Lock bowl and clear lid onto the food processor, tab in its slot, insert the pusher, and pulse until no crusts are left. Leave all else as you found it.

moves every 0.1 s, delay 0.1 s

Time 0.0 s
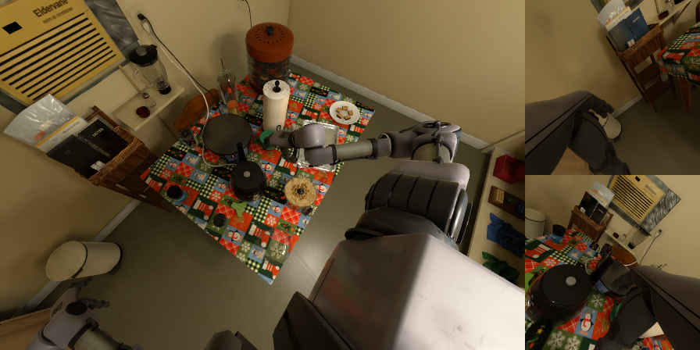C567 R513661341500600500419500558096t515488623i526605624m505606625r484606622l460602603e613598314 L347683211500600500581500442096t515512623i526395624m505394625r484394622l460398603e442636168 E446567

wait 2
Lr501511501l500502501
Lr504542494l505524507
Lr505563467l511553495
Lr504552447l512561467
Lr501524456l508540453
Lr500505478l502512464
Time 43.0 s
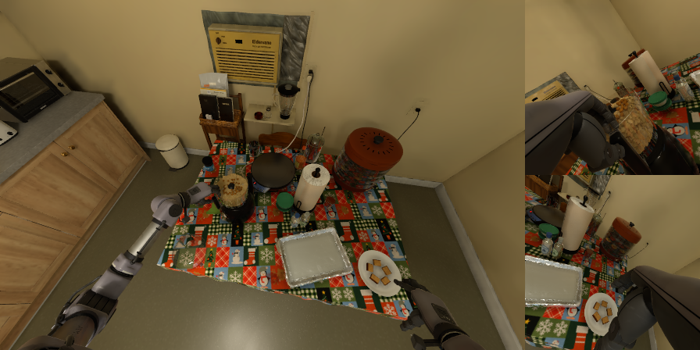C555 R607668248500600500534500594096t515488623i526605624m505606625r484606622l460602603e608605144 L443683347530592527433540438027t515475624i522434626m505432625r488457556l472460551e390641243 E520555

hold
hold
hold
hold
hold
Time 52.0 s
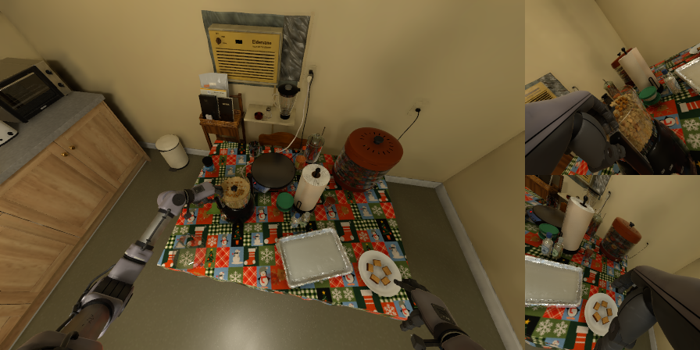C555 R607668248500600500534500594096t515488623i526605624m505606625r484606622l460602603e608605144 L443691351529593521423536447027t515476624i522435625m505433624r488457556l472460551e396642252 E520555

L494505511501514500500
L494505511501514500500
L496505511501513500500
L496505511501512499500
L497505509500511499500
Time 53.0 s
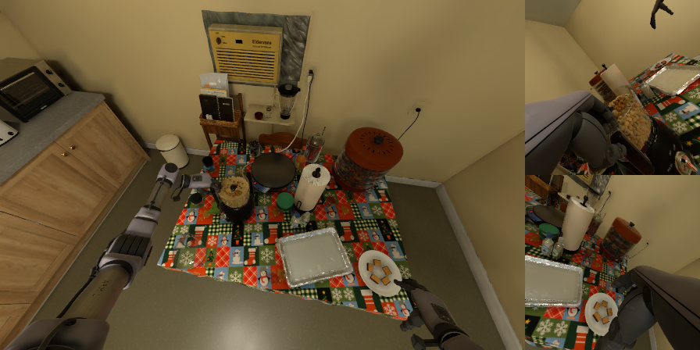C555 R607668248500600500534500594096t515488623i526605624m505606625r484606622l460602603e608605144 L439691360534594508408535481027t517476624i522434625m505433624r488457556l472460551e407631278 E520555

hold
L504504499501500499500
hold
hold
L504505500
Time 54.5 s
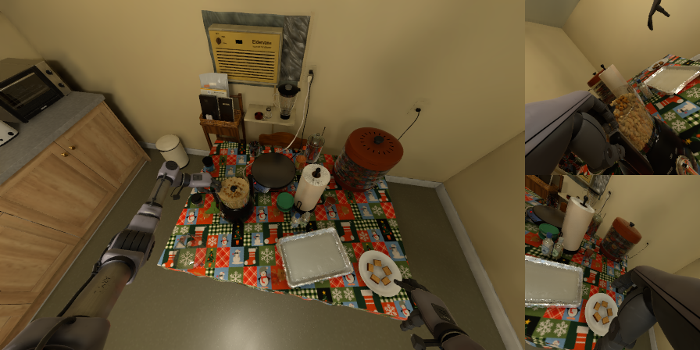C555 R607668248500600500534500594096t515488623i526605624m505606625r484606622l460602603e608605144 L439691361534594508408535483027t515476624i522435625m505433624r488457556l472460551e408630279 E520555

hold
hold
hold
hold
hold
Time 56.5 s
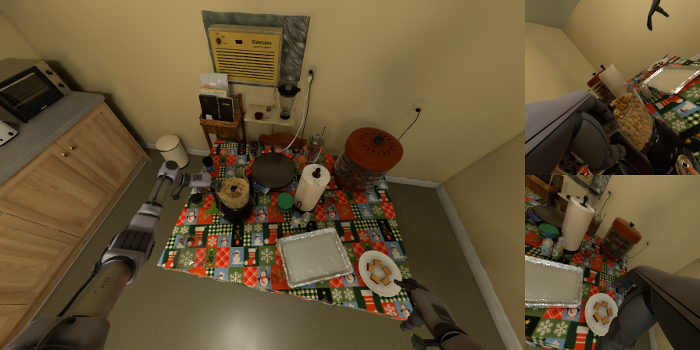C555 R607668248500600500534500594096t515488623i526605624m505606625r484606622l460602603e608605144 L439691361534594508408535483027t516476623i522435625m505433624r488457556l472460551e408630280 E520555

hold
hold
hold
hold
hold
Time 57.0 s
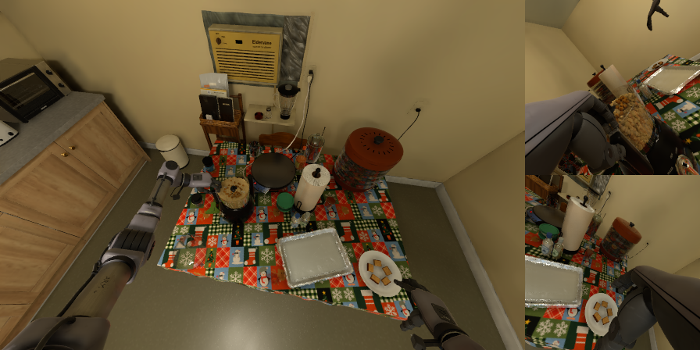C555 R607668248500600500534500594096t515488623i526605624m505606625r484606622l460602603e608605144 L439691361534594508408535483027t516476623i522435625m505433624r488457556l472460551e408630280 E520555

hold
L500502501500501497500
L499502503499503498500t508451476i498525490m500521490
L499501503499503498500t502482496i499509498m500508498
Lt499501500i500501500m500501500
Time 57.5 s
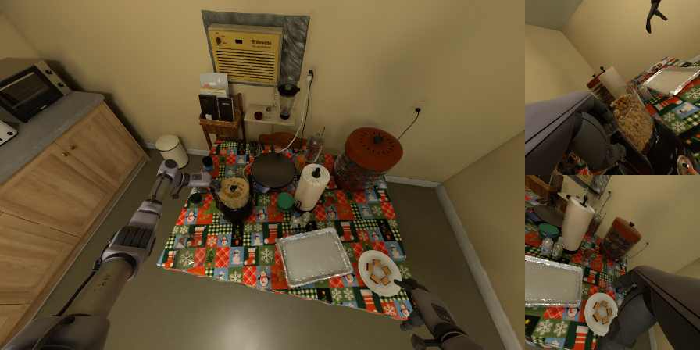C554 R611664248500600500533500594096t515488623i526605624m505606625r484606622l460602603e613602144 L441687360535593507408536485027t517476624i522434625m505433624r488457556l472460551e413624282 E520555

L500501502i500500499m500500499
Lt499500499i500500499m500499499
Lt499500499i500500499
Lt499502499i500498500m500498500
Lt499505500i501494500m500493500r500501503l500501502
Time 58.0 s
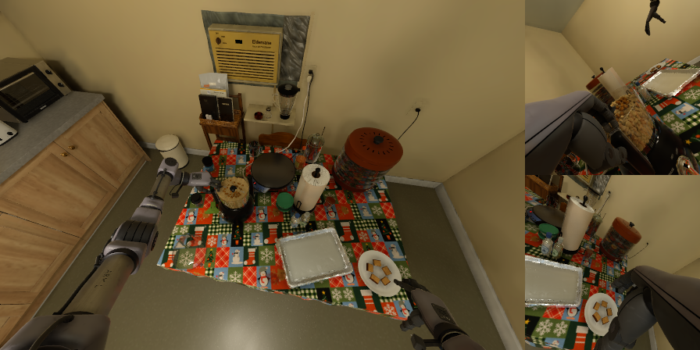C554 R611664248500600500533500594096t515488623i526605624m505606625r484606622l460602603e613602144 L441687361536593506408537486033t516479623i522432625m505430624r488457556l472460551e414623284 E520555

Lt499508501i501490501m500488501r500502506l500502505
Lt499508501i501489500m500488500r500502508l501502506
Lt500507501i501490500m500490501l500501505
Lm500496500r500501504l500501503
Lt500501500l500500502
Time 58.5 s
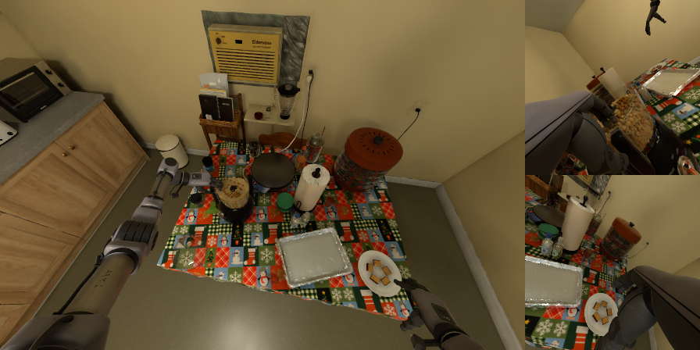C555 R607668248500600500534500594096t515488623i526605624m505606625r484606622l460602603e608605144 L438691362537593506408537486054t515488624i523420625m505417625r489460563l473462557e411626285 E520555

Lm500502500r500500502
L499499500l500500501
L497492499
L493482498t500502500i500499500m500499500
L488475496t500505500i500495500m500495500
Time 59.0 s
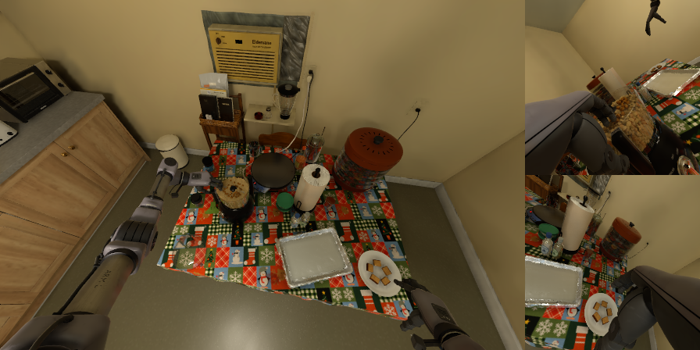C555 R607668248500600500534500594096t515488623i526605624m505606625r484606622l460602603e608605144 L438690362537593506408537486057t515489624i524417625m505417625r489460566l473462559e410626284 E520555

L485473492500502501500t500509500i501492500m500491500
L478482480501507503500t500511500i501489500m500489500
L471494469501512505500t500511500i501489500m500489500
L469509461501515506500t500509500i501491500m500491500
L472519461501515507500
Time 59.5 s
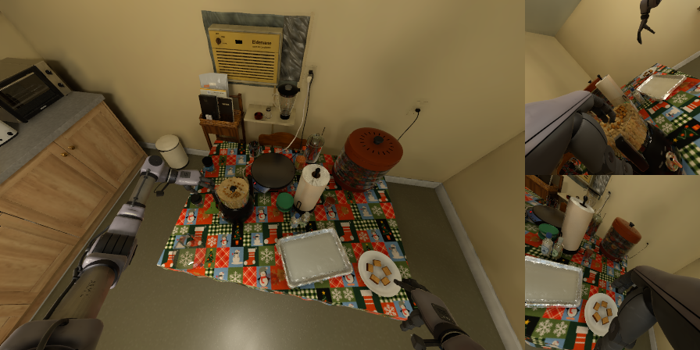C555 R607668248500600500534500594096t515488623i526605624m505606625r484606622l460602603e608605144 L428680353533594504406533495080t515501624i525405625m505405625r489460566l473463559e396627275 E520555

L476528460501514508500
L479533461501512509500
L481536461501512510500
L482536463501511510500
L482534464501511510500
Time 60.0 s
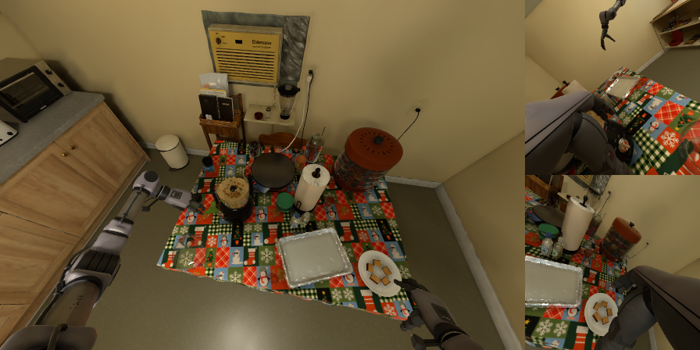C555 R607668248500600500534500594096t515488623i526605624m505606625r484606622l460602603e608605144 L415694333519598500403518519091t515506624i525400625m505400625r489460566l473463559e389630264 E520555

L482533463501511509500
L482529465501510508500
L485524469501509507500
L488518477500507505500
L492515483500505504500
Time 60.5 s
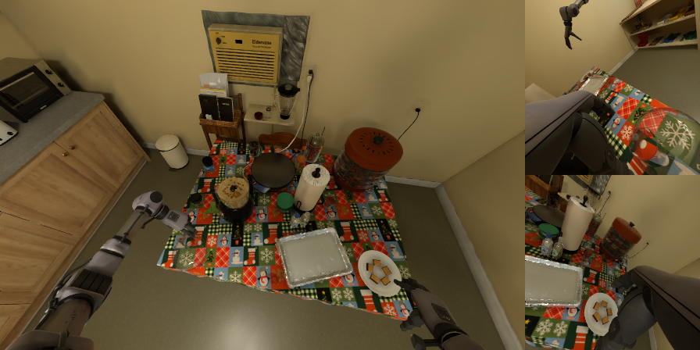C555 R607668248500600500534500594096t515488623i526605624m505606625r484606622l460602603e608605144 L406710315504600501407503536091t515506624i525400625m505400625r489460566l473463559e386634252 E520555

L495508491
L499503496
hold
hold
hold
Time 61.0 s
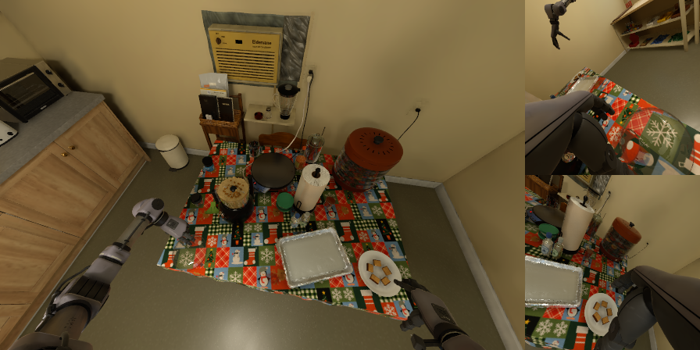C555 R607668248500600500534500594096t515488623i526605624m505606625r484606622l460602603e608605144 L403714310500600500408500540091t515506624i525400625m505400625r489460566l473463559e385635249 E520555

hold
hold
L499501500
hold
L500500500
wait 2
L500507500500501500500
L501515500
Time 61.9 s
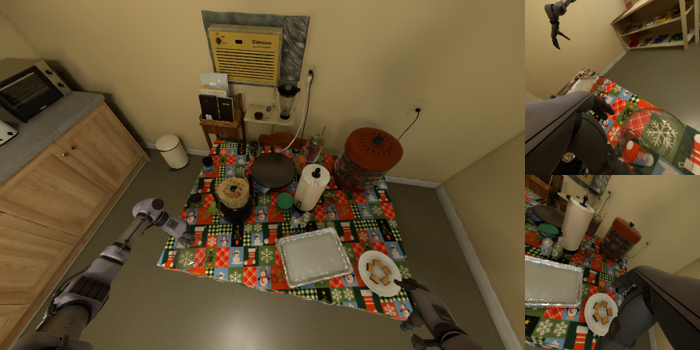C555 R607668248500600500534500594096t515488623i526605624m505606625r484606622l460602603e608605144 L403714310500600500408500540091t515506624i525400625m505400625r489460566l473463559e385635250 E520555

L503520499499501500500
L502520499
L501520500500501500500
L500519500
L500516500
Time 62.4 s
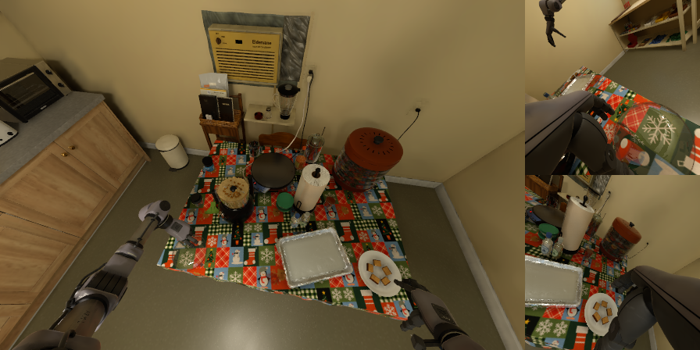C555 R607668248500600500534500594096t515488623i526605624m505606625r484606622l460602603e608605144 L404724310501600500409501542091t515506624i525400625m505400625r489460566l473463559e393639253 E520555

L500512501
L500507500
hold
hold
Lt500497500i500502500m500502500
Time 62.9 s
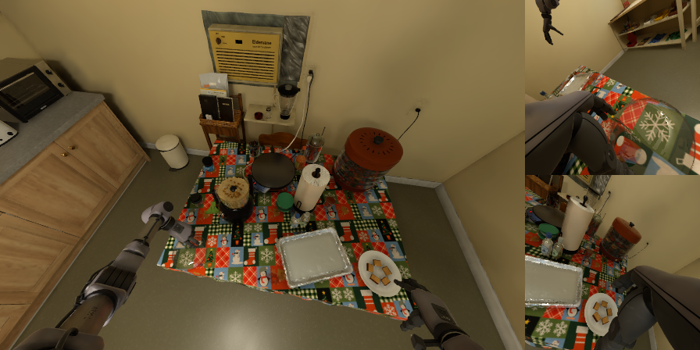C555 R607668248500600500534500594096t515488623i526605624m505606625r484606622l460602603e608605144 L404729310501600500409501542091t515506624i525400625m505400625r489460566l473463559e397640256 E520555

Lt500494500i499506500m500505500
hold
Lt500495500i500505500m500505500
Lt500494500i500505500m500505500
Lt500494500i499505500m500505500
Lt500494500i500505500m500505500
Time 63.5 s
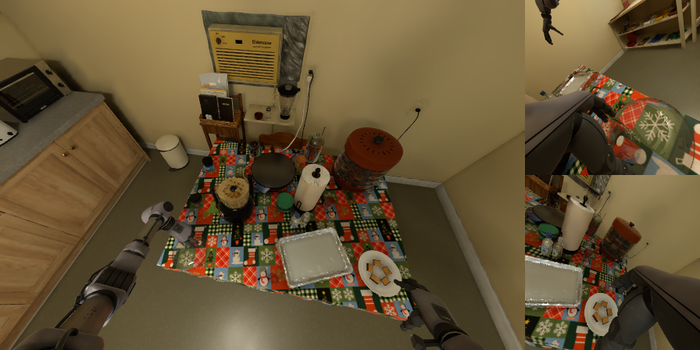C555 R607668248500600500534500594096t515488623i526605624m505606625r484606622l460602603e608605144 L404729310500600500409500542076t515499624i525408625m505407625r489460566l473463559e397640256 E520555

Lt500495500i500505500m500505500
Lt500495500i499505500m500505500
Lt500501500i499505500m500505500
Lt500502500i500505500m500505500
Li500505500m500505500
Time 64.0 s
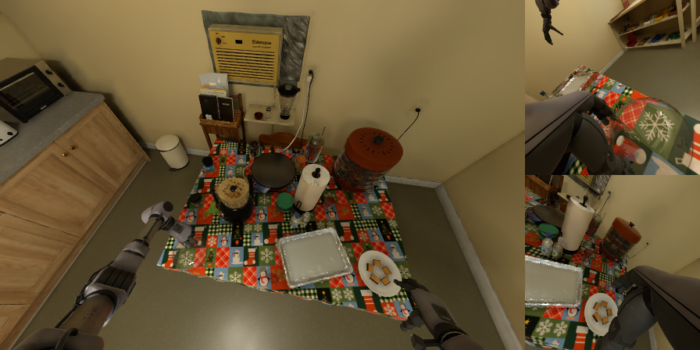C555 R607668248500600500534500594096t515488623i526605624m505606625r484606622l460602603e608605144 L404729310500600500409500542062t515492624i524416625m505414625r489460566l473463559e397640256 E520555

Li500505500m500505500
Li500505500m500505500
Li500501500m500505500
Li500499500m500505500
Lt500498500i500501500m500501500
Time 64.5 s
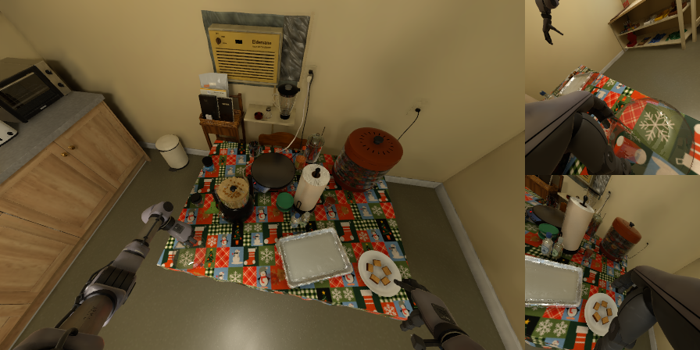C555 R607668248500600500534500594096t515488623i526605624m505606625r484606622l460602603e608605144 L404729310500600500409500542058t515495624i523422625m505422625r489460566l473463559e397640256 E520555

Lt501485499i499507499m500506498r500500499l500500499
Lt501471497i499514498m500512496r500500497l500500497
Lt502461493i499518496m500517494
Lr500500497
Lt503462492i498519496m500520494r500500497l500500498
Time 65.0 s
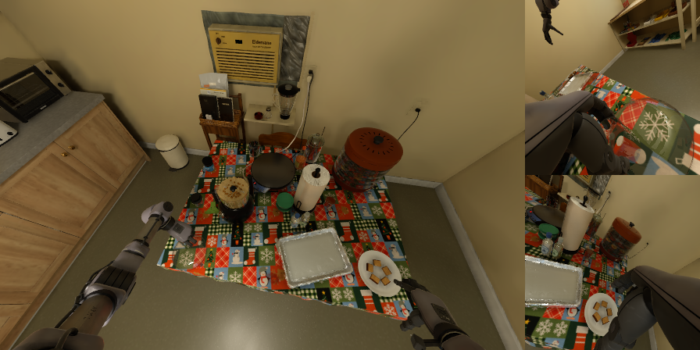C555 R607668248500600500534500594096t515488623i526605624m505606625r484606622l460602603e608605144 L404729310500600500409500542053t514491624i523424625m505423625r489460563l473462557e397640256 E520555

Ll500500498
Lr500500497l500500498
Lr500499497l500499498
L500498500
L500490501r500499497l500499498
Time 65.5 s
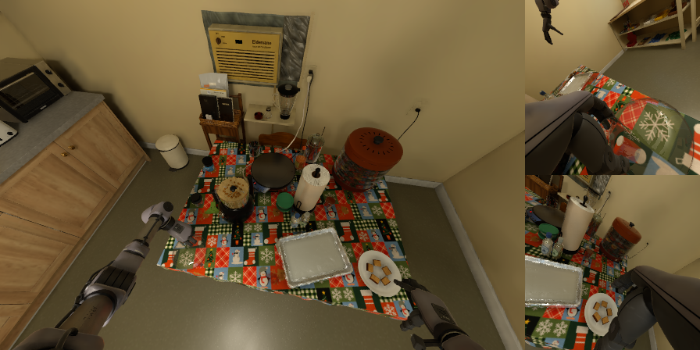C555 R607668248500600500534500594096t515488623i526605624m505606625r484606622l460602603e608605144 L404729310500600500409500542053t514491624i523424625m505423625r488459559l473462554e397640256 E520555

L499480502
L500469505500499500500
L502461509500497500500t504462492r500499499l500499499
L505454517499494500500
L505452524499491499500
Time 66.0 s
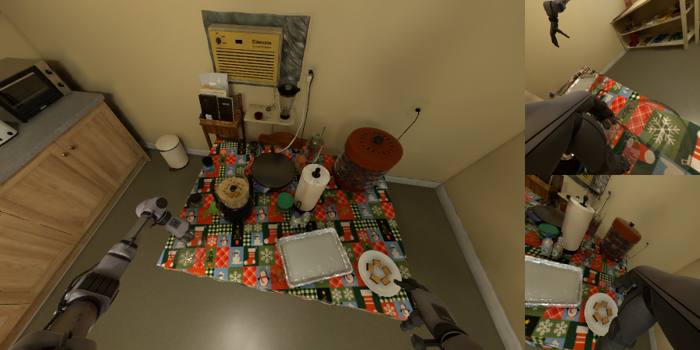C555 R607668248500600500534500594096t515488623i526605624m505606625r484606622l460602603e608605144 L404715313500600500408500540053t514491624i523424625m505423625r488458556l472461552e389637252 E520555

L505451530500489499500
L504453531500488500500
L503452531500486500500
L502452532500485500500
L502452532500483500500
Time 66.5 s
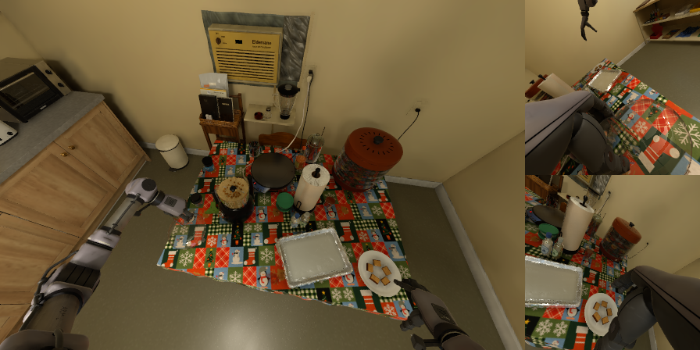C555 R607668248500600500534500594096t515488623i526605624m505606625r484606622l460602603e608605144 L407690328500600500402500519053t515491624i523424625m505423625r488458556l472460552e381628257 E520555

L503454531500482499500
L505456529500481499500
L507456529500481500500
L512461527500480500500
L516468525500480499500
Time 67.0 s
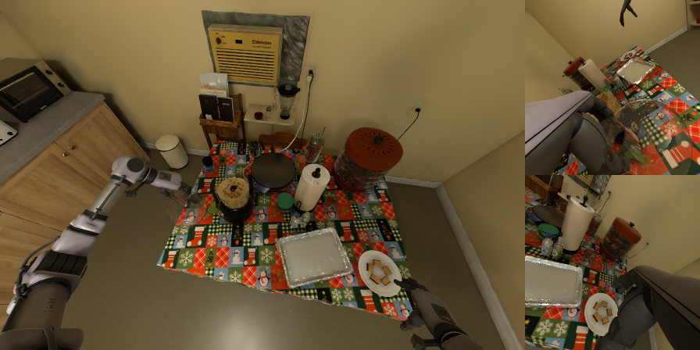C555 R607668248500600500534500594096t515488623i526605624m505606625r484606622l460602603e608605144 L409666344500600500401500486053t515491624i523424625m505423625r488458556l472460552e376618263 E520555

L521476522500480499500
L527481521500480500500
L531488519500480500500
L533493518500480500500
L534497517500480500500
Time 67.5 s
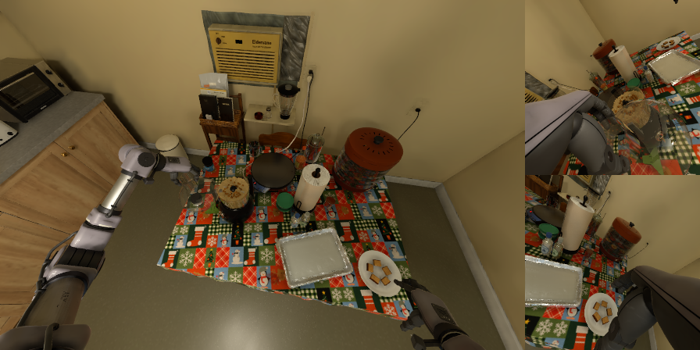C555 R607668248500600500534500594096t515488623i526605624m505606625r484606622l460602603e608605144 L422656355500600499412500452053t515491624i523424625m505423625r488458556l472460552e383622267 E520555

L533499515501481500500
L532500513501480500500
L529502511500480500500
L528502510500480500500
L526503508500481500500
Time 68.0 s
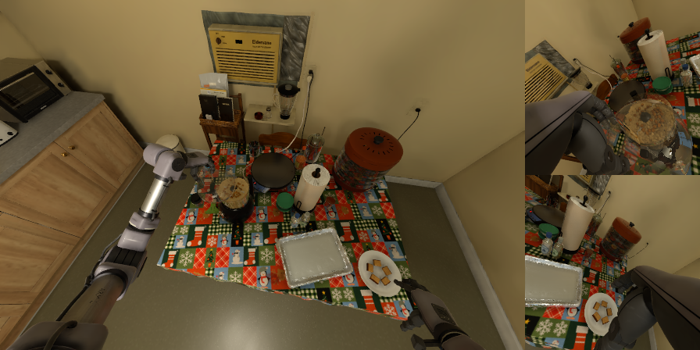C555 R607668248500600500534500594096t515488623i526605624m505606625r484606622l460602603e608605144 L438656362500600500435500424053t515491624i523424625m505423625r488458556l472460552e403635271 E520555

L523504505500481500500
L521505504500481500500
L518505502500484500500
L515503501500487500500
L510502500500491501500
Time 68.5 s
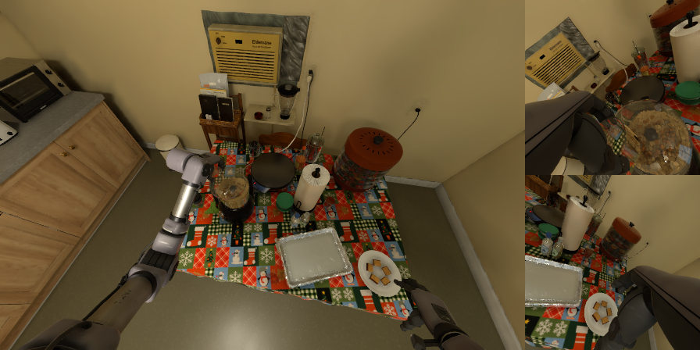C555 R607668248500600500534500594096t515488623i526605624m505606625r484606622l460602603e608605144 L449659364501600500462500408053t515491624i523424625m505423625r488458556l472460552e423642270 E520555

L506502500500494501500
L504501500500496500500
L503500500500497500500
L502500500500498500500
hold
